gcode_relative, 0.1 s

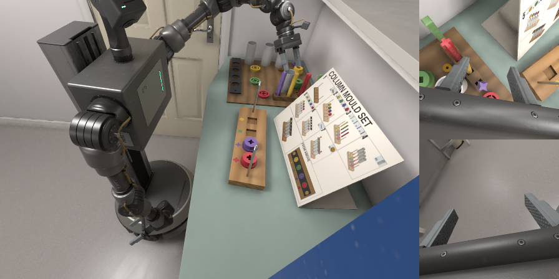R 16 -326 367, -71 -60 -37, -47 79 -39, 110. L 658 282 1057, 41 -44 -80, -73 -69 0, 64. Base. Camera 447 -599 1487, -11 66 -74, 98 18 2

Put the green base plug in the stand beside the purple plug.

T2 G91 G1 X13.2 Y23.7 Z-5.4 A-0.3 B-0.3 C1.0 S63.7
